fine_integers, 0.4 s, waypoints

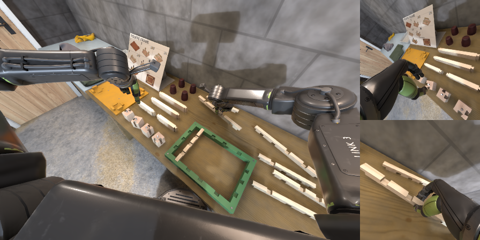R 602 -124 67, 1 0 -100, 75 -67 0, 13, tips 16 32 125, 20 61 126, 4 60 125, -10 40 67, -21 39 59. L 440 264 254, 0 0 -100, -87 -50 0, 28, tips 15 -25 125, 23 -68 126, 7 -68 126, -10 -40 66, -22 -39 60. Base. Camera 97 15 602, 59 11 -80, 19 -98 0
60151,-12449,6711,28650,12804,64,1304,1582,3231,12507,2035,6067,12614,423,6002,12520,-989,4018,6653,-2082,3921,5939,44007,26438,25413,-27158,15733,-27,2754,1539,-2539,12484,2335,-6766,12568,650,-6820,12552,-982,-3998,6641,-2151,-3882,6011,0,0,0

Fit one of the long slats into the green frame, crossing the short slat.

60143,-12447,7402,28655,12814,31,35,1589,4813,12029,2019,5432,12462,457,5318,12207,-1069,4034,6611,-2134,3885,5927,44026,26460,25398,-27159,15732,-27,2776,1555,-2547,12485,2290,-6756,12568,652,-6836,12548,-988,-4038,6616,-2127,-3893,5972,-12,4,-1
